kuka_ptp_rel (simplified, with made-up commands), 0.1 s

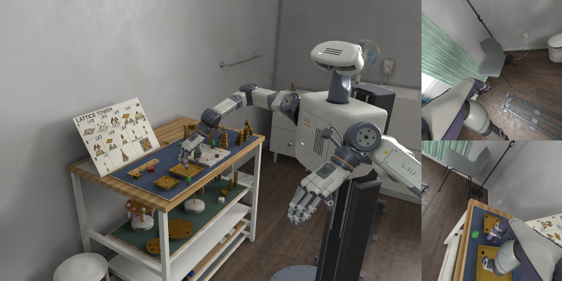R joints 38 85 -49 120 61 -50 31, 485 -371 94, 1 -3 -100, 98 19 0, 36, tips 15 21 124, 24 73 125, 6 73 126, -10 40 66, -22 39 59. L joints 17 82 17 131 83 -93 39, 405 363 299, 0 0 -100, -100 0 0, 96, tips 15 12 123, 21 -106 124, 4 -106 125, -13 -107 122, -28 -104 102. Torso joints 659. Base. Camera 910 950 806, -33 -86 -40, -93 36 1

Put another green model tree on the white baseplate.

R: PTP_REL {A1 0.96, A2 -2.47, A3 -0.03, A4 -1.93, A5 2.69, A6 -0.94, A7 -5.39}
R: GRIP(36.7)
L: PTP_REL {A1 -0.02, A2 -0.06, A3 0.06, A4 0.01, A5 -0.02, A6 -0.07, A7 -0.02}
